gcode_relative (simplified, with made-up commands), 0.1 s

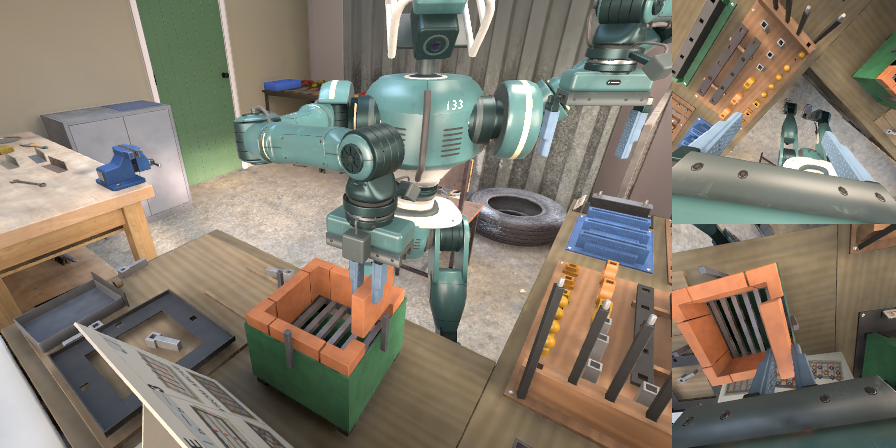R 553 -98 238, 0 0 -100, 42 91 0, 21. L 340 241 395, 0 0 -100, 0 -100 0, 110. Base. Camera 972 -78 574, -87 -14 -48, -14 99 -2

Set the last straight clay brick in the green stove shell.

T1 G91 G1 X-0.4 Y0.6 Z-7.2 A0.0 B0.0 C0.0 S0.5
